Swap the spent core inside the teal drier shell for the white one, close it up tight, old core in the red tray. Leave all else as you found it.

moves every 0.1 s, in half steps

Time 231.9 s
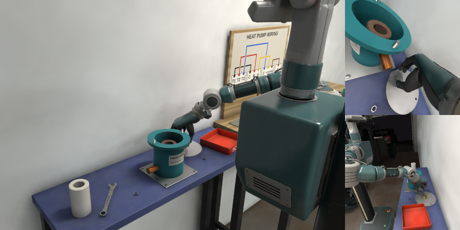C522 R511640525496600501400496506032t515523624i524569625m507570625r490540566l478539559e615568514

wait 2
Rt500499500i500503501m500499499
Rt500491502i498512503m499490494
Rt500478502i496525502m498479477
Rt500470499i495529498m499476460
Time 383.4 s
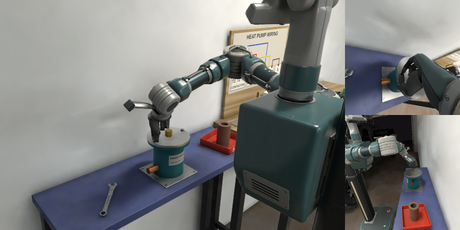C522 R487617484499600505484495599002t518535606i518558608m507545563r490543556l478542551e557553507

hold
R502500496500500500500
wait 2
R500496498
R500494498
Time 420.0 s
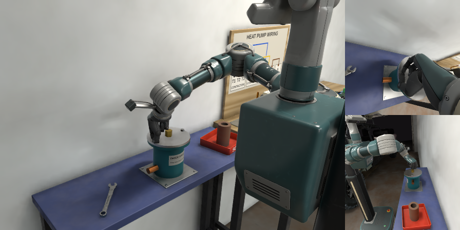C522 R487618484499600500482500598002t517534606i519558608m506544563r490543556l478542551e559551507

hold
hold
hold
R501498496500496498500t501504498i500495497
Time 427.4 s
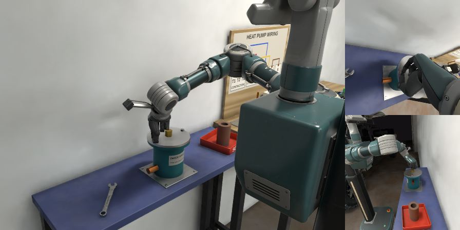C522 R487618484500600500484500599003t517534606i518558608m506545562r490543556l478541551e557551506

R500496498500466500500t500499500r500499500e529492512
R500496498500438500500t500498500i500502500
R500494500498408500500t500497500i500502500
R502496498498392502500t500495500i499506500m500499502r500500502l500499501e601504533
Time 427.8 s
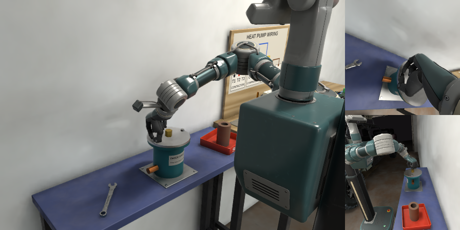C522 R486618484501600499448501585006t517532606i518560608m506545562r490542556l478541551e566551510

R500496498500386502500t500497500m500499506r500499504
R498498498500386502500m500500507l501498505e588506519
R498500498500398502500m500500506r500499506l500500504e567498511
R498498500498410502500i500500499m500500505l500499503
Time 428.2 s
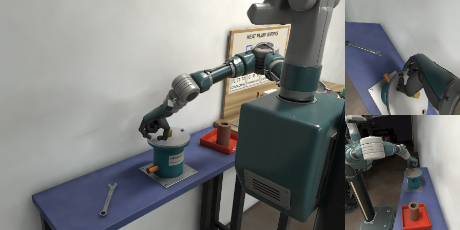C522 R487618484501600500403501526011t517529606i517565608m506544570r490540561l478540556e583551514

R498498498498420502500m500499504r500500504l500500502
R496498499498424504500m500500502r500500502
R496498498499426504500m500500502r500500502l501500502
R498500498500426502500e497568510
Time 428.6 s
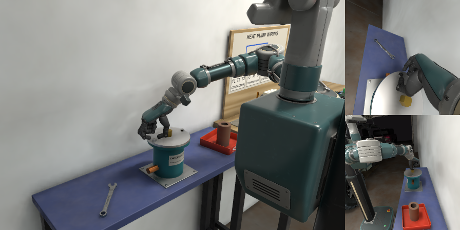C522 R486617484500600500404500473010t517529606i518565608m506543573r490540565l478539558e587554515

R499500496502416500500e481600508
R501504496500406500500l500500501e460598501
R501502496500396500500
R499498494500388500500
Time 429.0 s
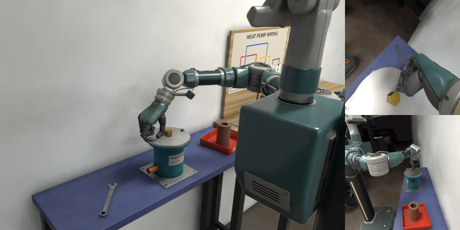C522 R486618484501600500438500422010t517529606i518565608m506543574r490540566l479539559e579571515

R499496494500382500500e401516473
R501502492500380500500
R501502494500402500500
R502508496502444500500
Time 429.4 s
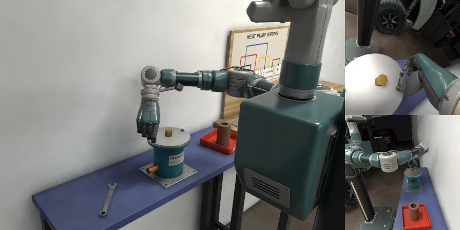C522 R486617483500600499510499400010t517529606i518565608m506543574r490540566l478539559e561573509

hold
hold
R500500498
hold
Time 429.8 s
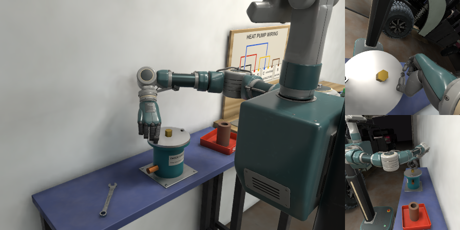C522 R486618484500600500518500402010t517529606i518565608m506543574r490540566l478539559e559574509

hold
hold
hold
Rt501505500i501495500
hold
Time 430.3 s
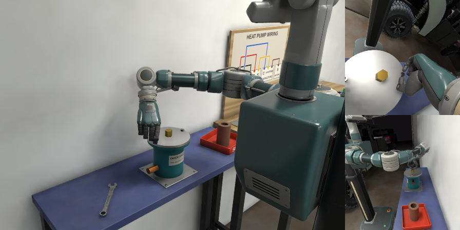C522 R486618484500600500518500402007t517531606i518562608m506543574r490540566l478539559e559573509

R501500496t500504500i500495500
Ri500495500
Rt500501500
Rt500502500i500501500
Rt500501499i500497498m500500499r500500499
Rt500504497i501494496m500500497r500500497l501500498
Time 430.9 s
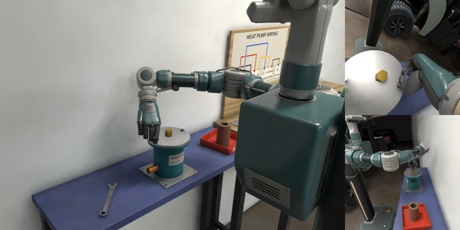C522 R486618483500600500518500402002t517535606i518559608m506544573r490540565l479539559e559574509

Rt501506496i502490495
Rm500500497r500500497l501500497
R500500498500512500500t501508497i502490495m500500497r500500497
R500500498500536500500m500500497r500500497l500500498e530496514
R502502500500568500500m500500497r500500497l500500498
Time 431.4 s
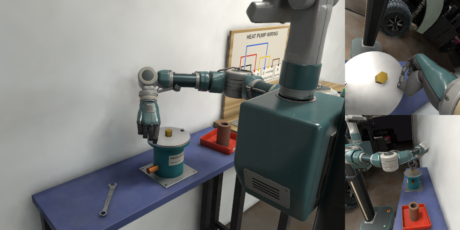C522 R486618483500600500508500400002t518534606i519558608m507544569r490540561l479539556e561573510

R500502500500596500500m500500497r500500497l500501498
R500502500500614500500e599494527
R500502500500618500500m500500497r500501498l500501498
R500500498500612500500
